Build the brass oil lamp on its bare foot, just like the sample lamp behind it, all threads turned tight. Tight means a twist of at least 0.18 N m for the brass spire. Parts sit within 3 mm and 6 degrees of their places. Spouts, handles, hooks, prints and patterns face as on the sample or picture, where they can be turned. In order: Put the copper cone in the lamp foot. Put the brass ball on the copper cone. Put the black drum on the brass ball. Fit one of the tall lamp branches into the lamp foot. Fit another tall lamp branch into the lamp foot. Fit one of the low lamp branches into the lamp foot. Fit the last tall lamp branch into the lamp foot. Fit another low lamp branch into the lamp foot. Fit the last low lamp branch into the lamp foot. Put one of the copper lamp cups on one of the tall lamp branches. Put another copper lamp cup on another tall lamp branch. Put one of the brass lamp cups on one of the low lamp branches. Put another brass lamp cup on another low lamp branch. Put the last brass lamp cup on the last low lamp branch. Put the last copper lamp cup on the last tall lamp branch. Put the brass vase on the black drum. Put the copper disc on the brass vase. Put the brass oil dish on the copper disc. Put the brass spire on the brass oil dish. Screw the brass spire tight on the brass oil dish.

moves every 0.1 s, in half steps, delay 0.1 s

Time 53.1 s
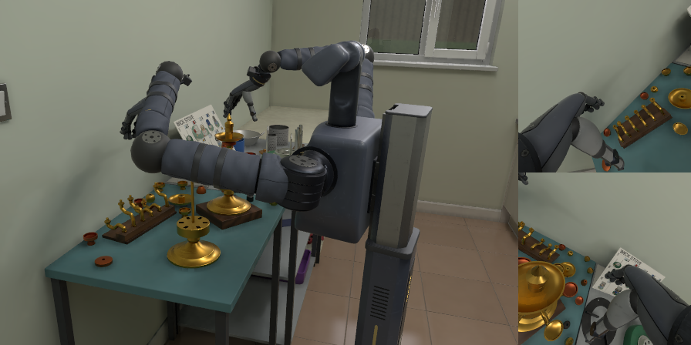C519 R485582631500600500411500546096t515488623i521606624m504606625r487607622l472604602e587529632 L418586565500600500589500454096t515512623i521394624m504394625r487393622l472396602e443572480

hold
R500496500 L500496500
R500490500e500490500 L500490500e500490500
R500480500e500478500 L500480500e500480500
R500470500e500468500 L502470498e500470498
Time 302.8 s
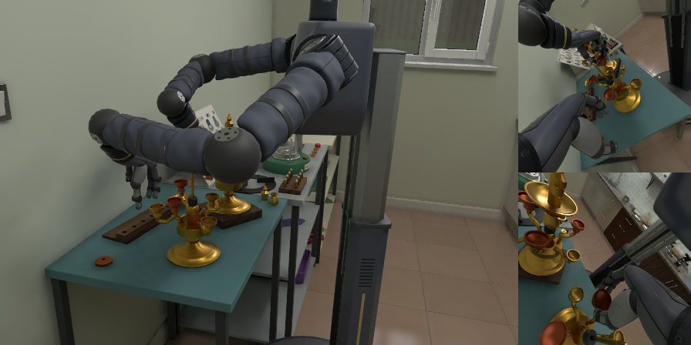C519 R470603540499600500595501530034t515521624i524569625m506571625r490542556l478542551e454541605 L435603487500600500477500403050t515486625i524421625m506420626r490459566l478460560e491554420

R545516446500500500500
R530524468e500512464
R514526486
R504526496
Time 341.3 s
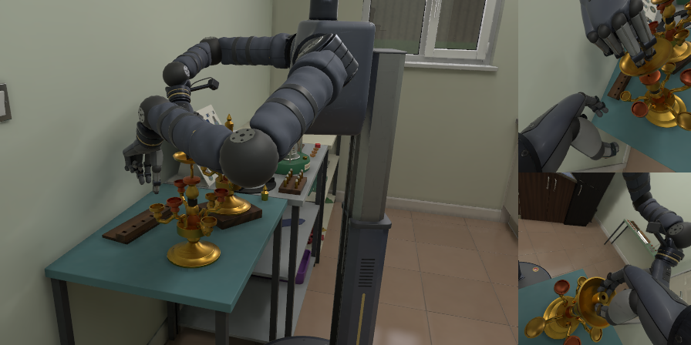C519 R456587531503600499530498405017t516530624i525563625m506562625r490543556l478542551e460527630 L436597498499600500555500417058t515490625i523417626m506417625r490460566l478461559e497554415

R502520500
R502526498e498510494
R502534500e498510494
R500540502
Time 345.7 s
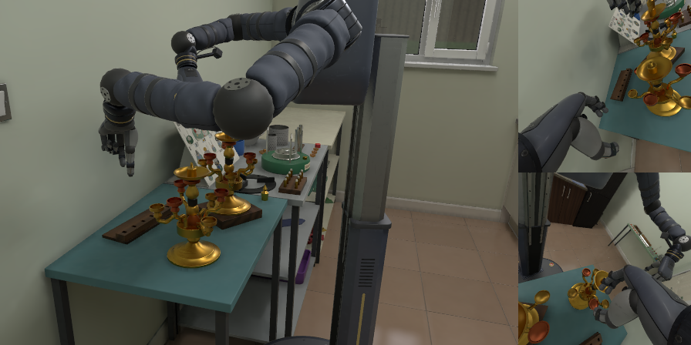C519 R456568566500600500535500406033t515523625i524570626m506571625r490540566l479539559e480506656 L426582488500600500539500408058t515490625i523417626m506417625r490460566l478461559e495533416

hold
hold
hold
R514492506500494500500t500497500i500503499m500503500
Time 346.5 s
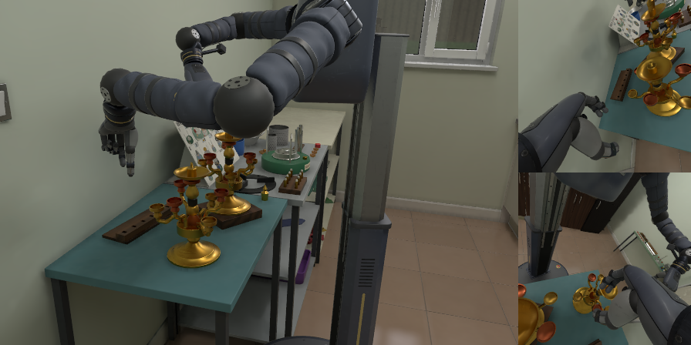C519 R466563572500600500552500415039t515520625i524574626m506574625r490540566l479539559e484506660 L426583488500600500539500408058t515490625i523417626m506417625r490460566l478461559e495534416

R570484545500462500500
R569496551500462500500
R569510555500462498500e542498524
R567524561500464498500
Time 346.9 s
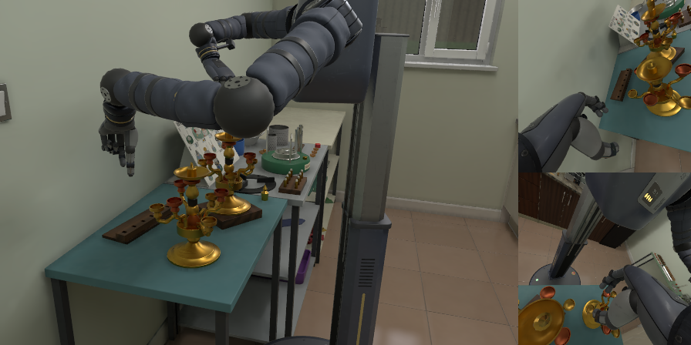C519 R481563583500600499574500433039t515520625i524574626m506574625r490540566l479539559e493505666 L426583488500600500539500408058t515490625i523417626m506417625r490460566l478461559e495534416

R565538565502466498500
R561552569502468500500
R553560569500470500500
R547568567500474498500
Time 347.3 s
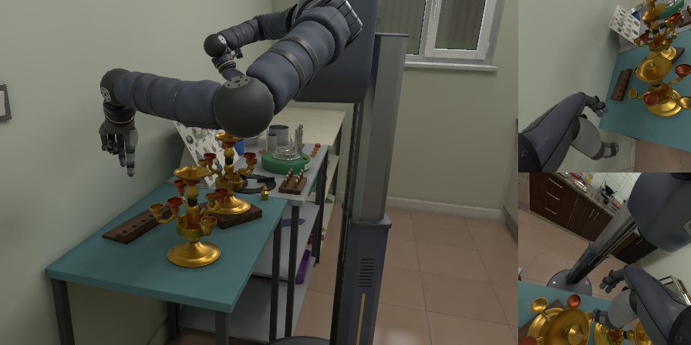C519 R494575598500600499587500452039t515520625i524574626m506574625r490540566l479539559e506508672 L426583489500600500539500408058t515490625i523417626m506417625r490460566l478461559e495533416

R541572564502478500500
R531570556502484500500
R525562548500486500500
R520550538500490500500
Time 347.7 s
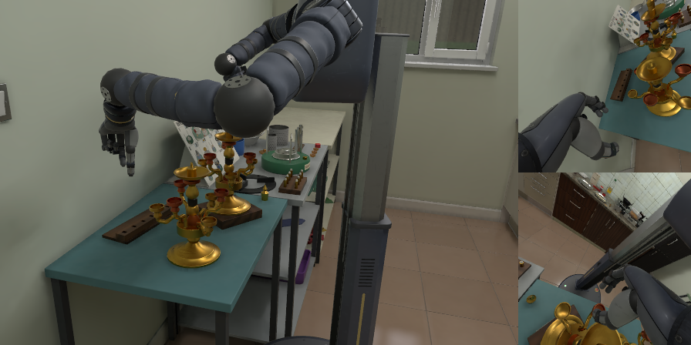C519 R500588608500600499592500462039t515520625i524574626m506574625r490540566l479539559e515510674 L426583489500600500539500408058t515490625i523417626m506417625r490460566l478461559e495533416

R514538528502494500500
R506522514502496500500
R502506504500498500500
hold
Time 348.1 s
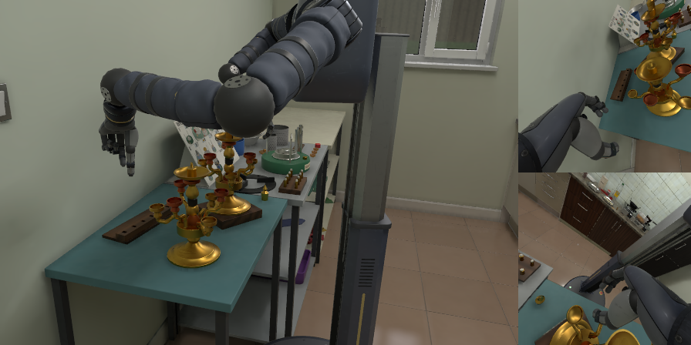C519 R502593612500600500594500465039t515520625i524574626m506574625r490540566l479539559e516510674 L426583489500600500539500408058t515490625i523417626m506417625r490460566l478461559e495533416

hold
hold
hold
Re506510500
hold
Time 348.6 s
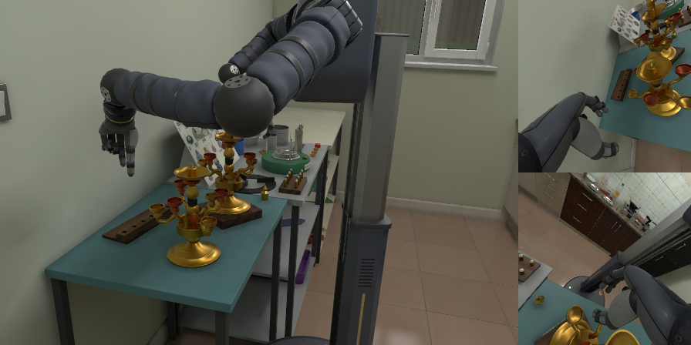C519 R502593612500600500594500465039t515520625i524574626m506574625r490540566l479539559e517511674 L426583489500600500539500408058t515490625i523417626m506417625r490460566l478461559e495534416

R500500500e510514500
Re510514500
Re510514500
hold
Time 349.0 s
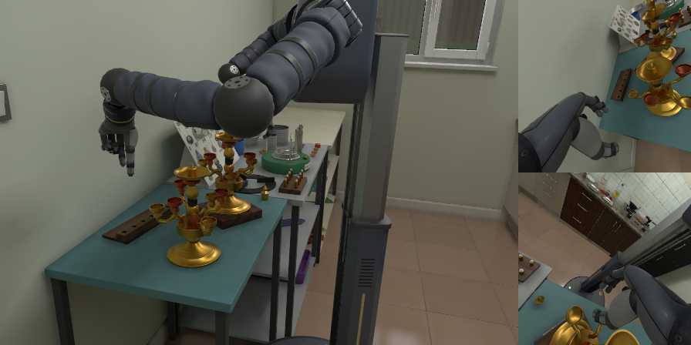C519 R502593612500600500594500465039t515520625i524574626m506574625r490540566l479539559e519514675 L426583488500600500539500408058t515490625i523417626m506417625r490460566l478461559e495534416

Re512516500
hold
Re510516498
hold
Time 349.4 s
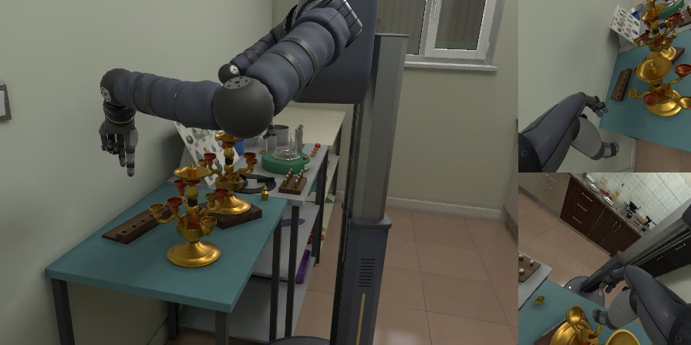C519 R501593612500600500594500465039t515520625i524574626m506574625r490540566l479539559e521517675 L426583488500600500539500408058t515490625i523417626m506417625r490460566l478461559e495534416

Re510516498
Re512520498
Re514520498
Re512520496
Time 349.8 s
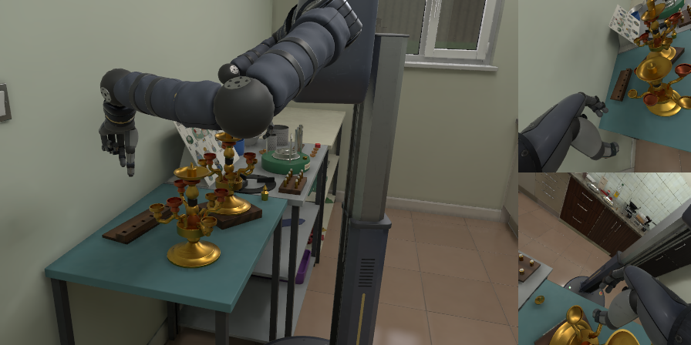C519 R501593612500600500594500465039t515520625i524574626m506574625r490540566l479539559e523520674 L426583489500600500539500408058t515490625i523417626m506417625r490460566l478461559e495534416

Re512524494
Re514524496
hold
hold
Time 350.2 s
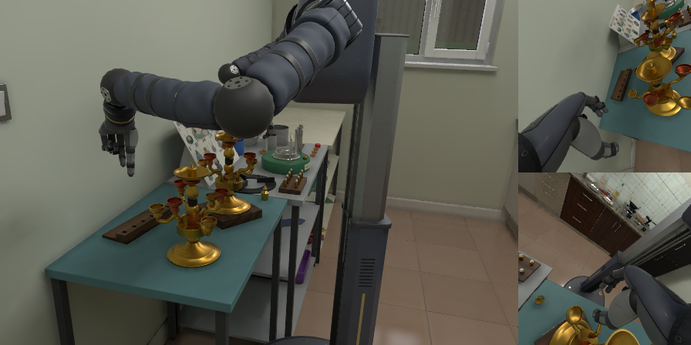C519 R502593612500600500594500465039t515520625i524574626m506574625r490540566l479539559e526524674 L426583489500600500539500408058t515490625i523417626m506417625r490460566l478461559e495534416

hold
hold
R504518510500498500500
R508538524502494500500
R514552534502492500500
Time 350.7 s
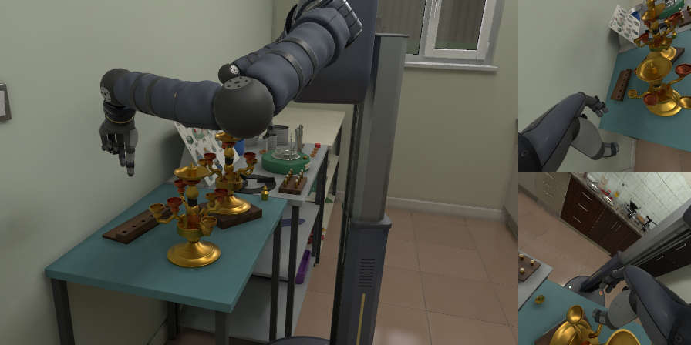C519 R502597614500600500594500467039t515520625i524574626m506574625r490540566l479539559e527524674 L426583488500600500539500408058t515490625i523417626m506417625r490460566l478461559e495534416

R516562538500492500500
R517574546500492500500
R517584552500492500500
R515588552500492502500
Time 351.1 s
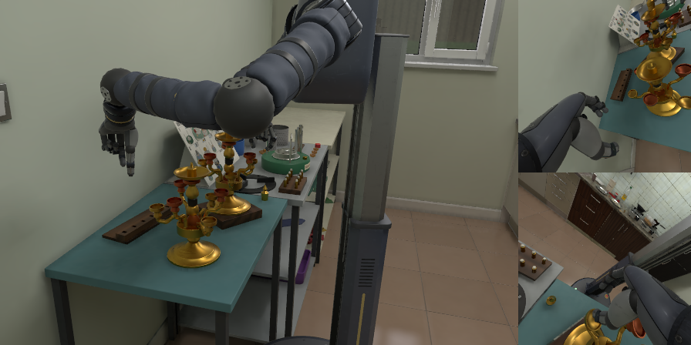C519 R505610623500600500596500471039t515520625i524574626m506574625r490540566l479539559e529526673 L426583488500600500539500408058t515490625i523417626m506417625r490460566l478461559e495534416

R515588552500492502500
R513588552500494500500
R511588548500494500500
R510582538
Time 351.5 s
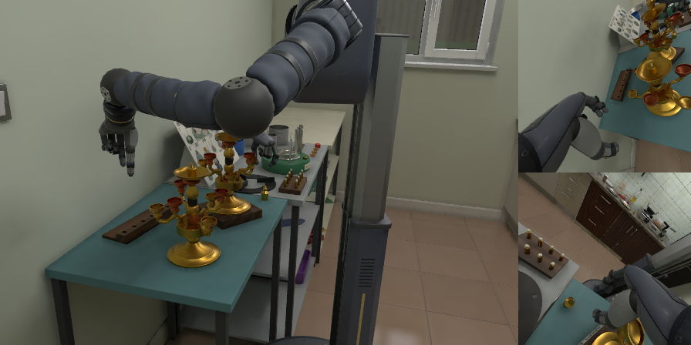C519 R509632635500600500597500477039t515520625i524574626m506574625r490540566l479539559e530533671 L426583489500600500539500408058t515490625i523417626m506417625r490460566l478461559e495534416

R508570530502496500500
R504554516
R502538506
R500518502
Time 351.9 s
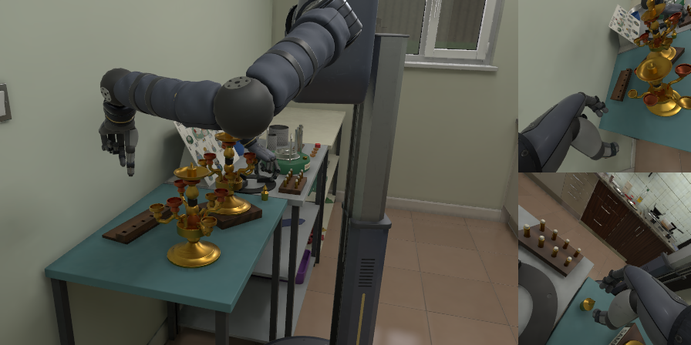C519 R510644639500600500598500479039t515520625i524574626m506574625r490540566l479539559e531540668 L426583489500600500539500408058t515490625i523417626m506417625r490460566l478461559e495534416

hold
R498500500
hold
R500502500
R500508500498500500500
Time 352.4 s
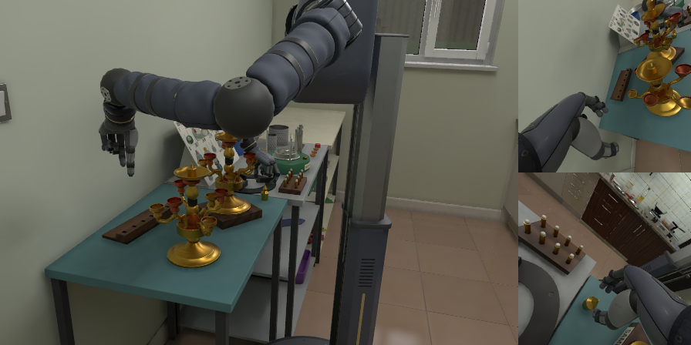C519 R510646639500600500598500479039t515520625i524574626m506574625r490540566l479539559e531541667 L426583489500600500539500408058t515490625i523417626m506417625r490460566l478461559e495534416

R500520498
R500534498
R500542500
R500540500
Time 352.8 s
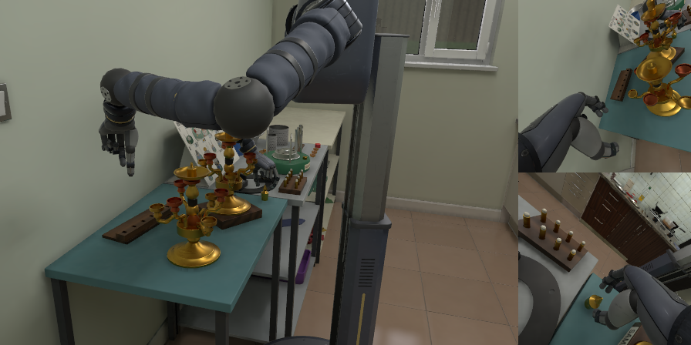C519 R509653639500600500598500479039t515520625i524574626m506574625r490540566l479539559e530546665 L426583489500600500539500408058t515490625i523417626m506417625r490460566l478461559e495534416

R500534500
R500526500
R500520500
R500512500500500502500
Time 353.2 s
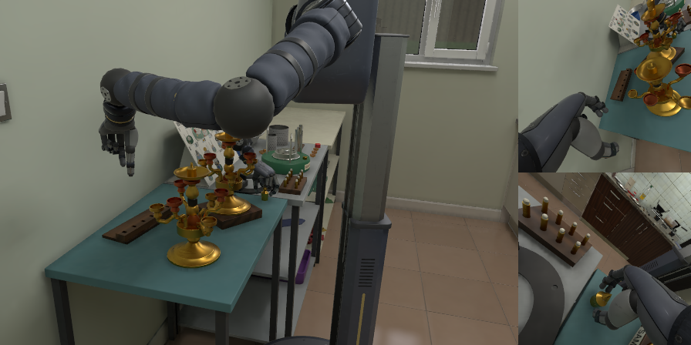C519 R509658639500600500598500479039t515520625i524574626m506574625r490540566l479539559e530551662 L426583489500600500539500408058t515490625i523417626m506417625r490460566l478461559e495534416

hold
hold
Rt500505500i500495500m500496500
Rt500506500i500494500m500495500
Rt500506500i500494500m500495500
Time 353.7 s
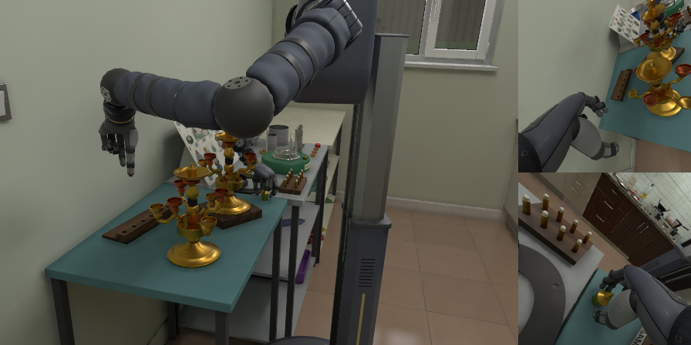C519 R509659639499600500598500479031t515524625i524570626m506570625r490540566l479539559e530551662 L426583488500600500539500408058t515490625i523417626m506417625r490460566l478461559e495534416

Rt500505500i500494500m500495500
Rt500504500i500494500m500495500
Rt499500500i500500499m500495500
Rt501512497i499494498m500496498r500500499l500500499
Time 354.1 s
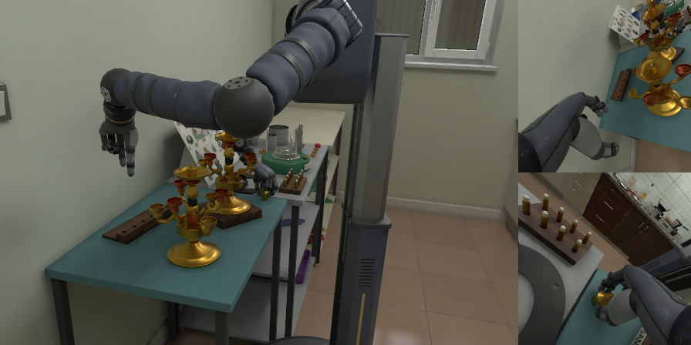C519 R509658639499600500598500479025t515526625i524566626m506566626r490540566l479539559e530551662 L426583488500600500539500408058t515490625i523417626m506417625r490460566l478461559e495534416

R500500500t502526491i498488496m499491495r500500497l500500497
Rt502527490i498487496m499490495
Rt502523492i498488497r500500497l501500497
Rr500500497
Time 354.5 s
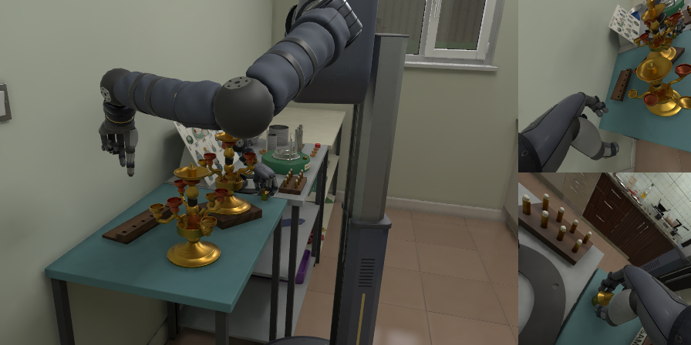C519 R509659639499600500598500479022t515529624i524566625m506566625r490540563l479539556e530551662 L426583489500600500539500408058t515490625i523417626m506417625r490460566l478461559e495534416

Rt503523492i498487496m500489496r500500497l501501498
Rr500500497l500500498
R500496500
R500484500t502524492r500501497l500500498
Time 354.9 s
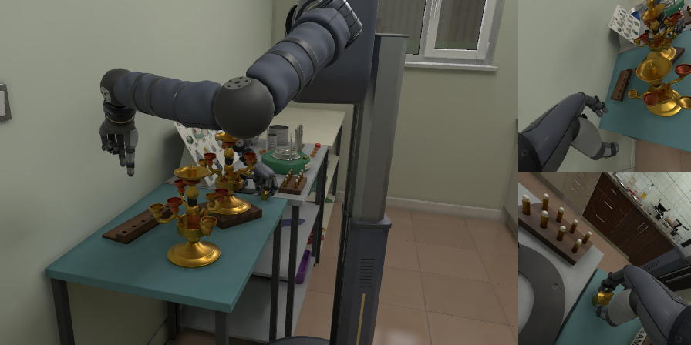C519 R509659639499600500598500479022t515529624i524565625m506566625r490540560l479540554e530551662 L426583488500600500539500408058t515490625i523417626m506417625r490460566l478461559e495534416

R502468500
R508452498500494500500t503525491i498486496m500488496l500501498
R516436492500488500500t503527490i498485495m500487495r500501499
R526420482500480498500t504530488i498484495m500486494l500501499
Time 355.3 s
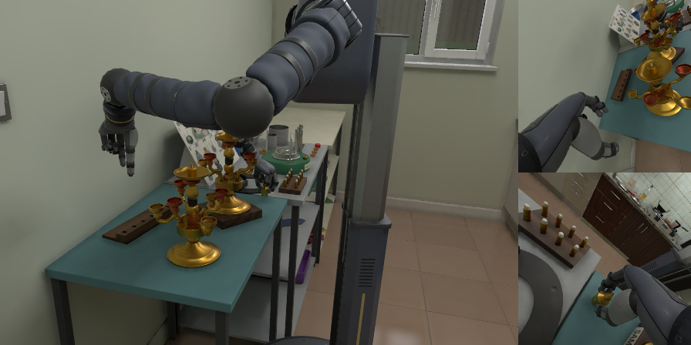C519 R511649638499600500599501483022t515529624i524565625m506566625r490541557l478541552e531543666 L426583489500600500539500408058t515490625i523417626m506417625r490460566l478461559e495534416

R530410472500472498500t504532487i497483494m499485493r499501499l500501499
R524406460500470500500r499501499
R513404450500470500500
R501406442500472498500r500501499
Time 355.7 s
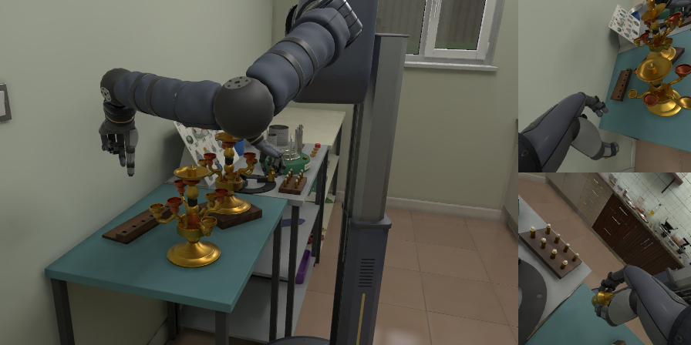C519 R516629631499600500600501504021t515529624i523565625m505565625r490542556l478542551e531532671 L426583489500600500539500408058t515490625i523417626m506417625r490460566l478461559e495534416

R491412438500474498500
R481416434500478500500
R473420430500480500500
R469424428500480500500
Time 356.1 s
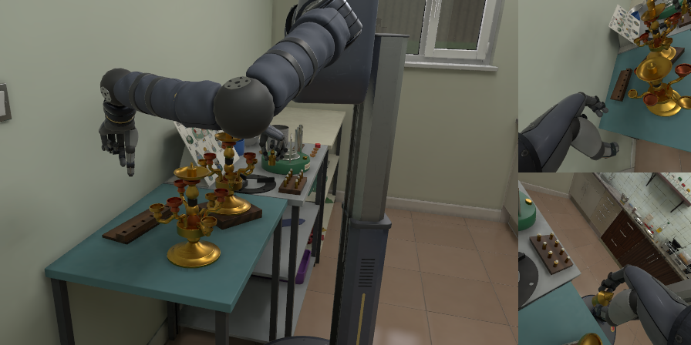C519 R512610617500600500598500522021t515529624i523565625m505565625r490543556l478542551e527536669 L426583489500600500539500408058t515490625i523417626m506417625r490460566l478461559e495534416

R465426428500482500500e436550465
R461430428500484500500e410536461
R457432426500484498500e395528453
R455434423500484498500e381514445
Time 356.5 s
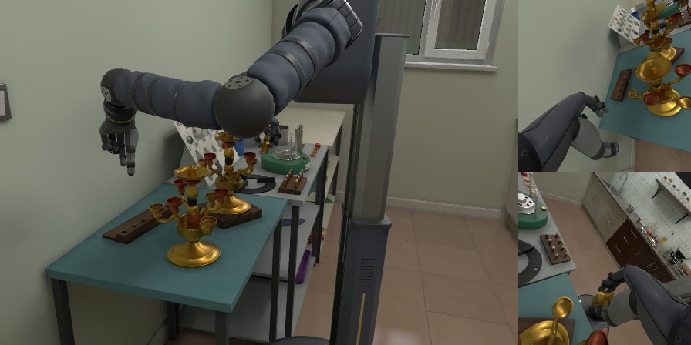C519 R505597603500600500595500533021t515529624i523565625m505565625r490543556l478542551e510545661 L426583489500600500539500408058t515490625i523417626m506417625r490460566l478461559e495534416

R453436425500486500500e375494439
R451438425500486500500e375478435
R449438423500488500500e379464427
R449440421498488500500e387446423
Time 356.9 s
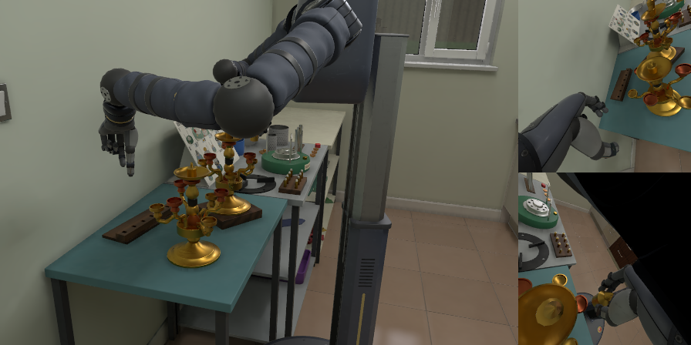C519 R495583587500600500590500543021t515529624i523565625m505565625r490543556l478542551e483541646 L426583489500600500539500408058t515490625i523417626m506417625r490460566l478461559e495534416

R447444421498488500500e397432421
R445450419500490500500e407422421
R445454417500490500500e417410415
R445458415500492500500t503532487i498482494e431406413
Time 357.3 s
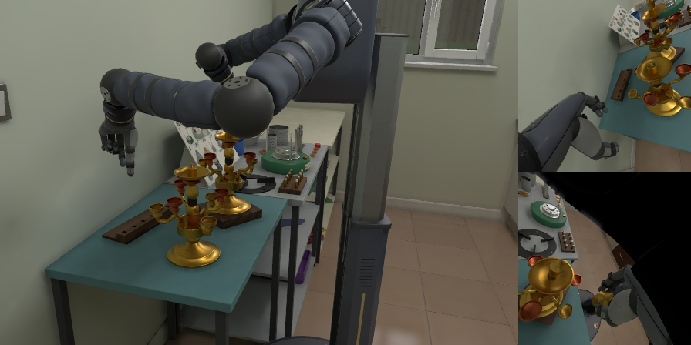C519 R484572570500600500586500550021t515529624i523565625m505565625r490543556l478542551e462525628 L426583489500600500539500408058t515490625i523417626m506417625r490460566l478461559e495534416

R443466415498494500500e447408409
R441478413498496500500e461418412
R439492413e473440408
R439512415e483480412
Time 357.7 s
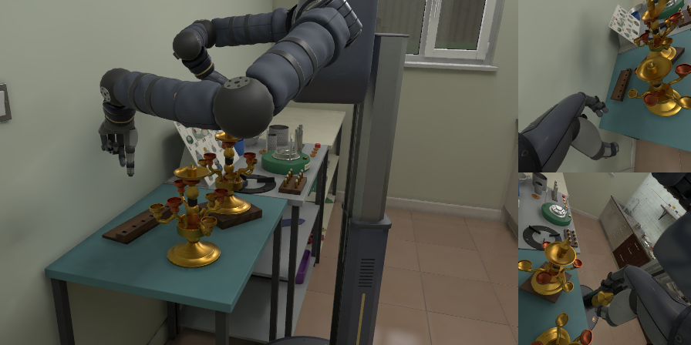C519 R470566549501600500584499554021t515529624i524565625m505565625r490543556l478542551e453508608 L426583488500600500539500408058t515490625i523417626m506417625r490460566l478461559e495533417

R441530419500504502500e491510416
R449550429500510502500e497528424
R457560444498512500500
R472560466498508500500
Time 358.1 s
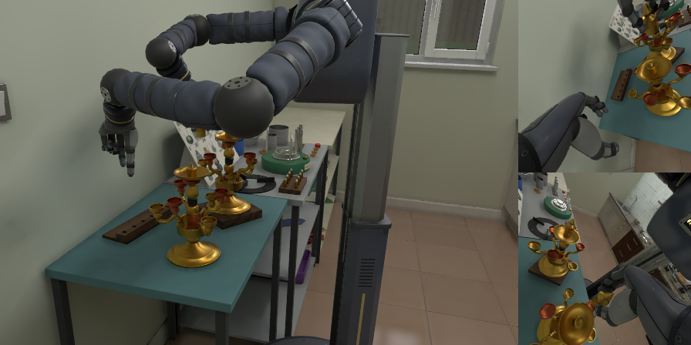C519 R459573534501600501587499550021t515529624i524565625m505565625r490543556l478542551e452512592 L426583488500600500539500408058t515490625i523417626m506417625r490460566l478461559e495534416

R488550486500506502500
R498540496
R500530500
R500516502498500500500
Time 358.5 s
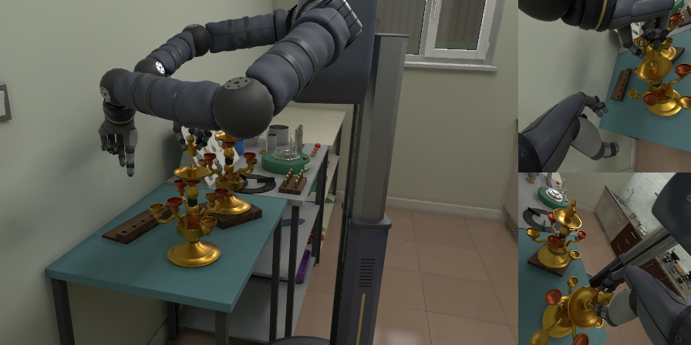C519 R456584531500600501589499546021t515529624i524565625m505565625r490543556l478542551e453518588 L426583489500600500539500408058t515490625i523417626m506417625r490460566l478461559e495534416

R500504500
hold
hold
R502504500504500500500
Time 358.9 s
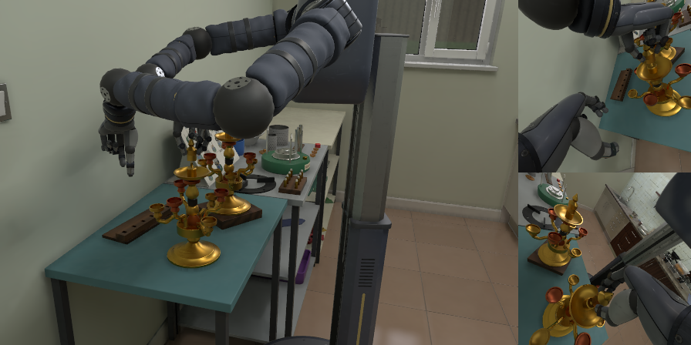C519 R456585531500600500589499546021t515529624i524565625m505565625r490543556l478542551e453519589 L426583488500600500539500408058t515490625i523417626m506417625r490460566l478461559e495534416

R500508500506500502500
R500510500506500502500
R500510500502500500500
R500510500
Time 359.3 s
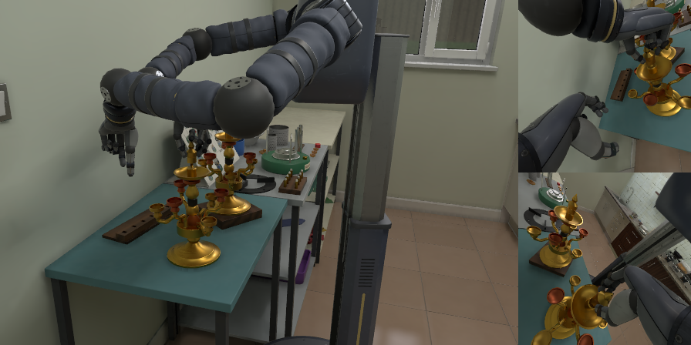C519 R456588531500600503589498546021t515529624i524565625m505565625r490543556l478542551e454520587 L426583488500600500539500408058t515490625i523417626m506417625r490460566l478461559e495534416

R500510502
R502510502
R500508500
R500504500
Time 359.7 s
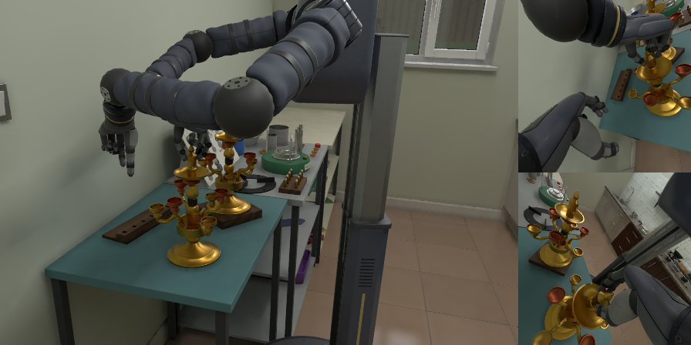C519 R456589531500600503589499546021t515529624i524565625m505565625r490543556l478542551e454521586 L426583488500600500539500408058t515490625i523417626m506417625r490460566l478461559e495534416

hold
hold
R502502500500528500500e498500514
R502500500500558500500
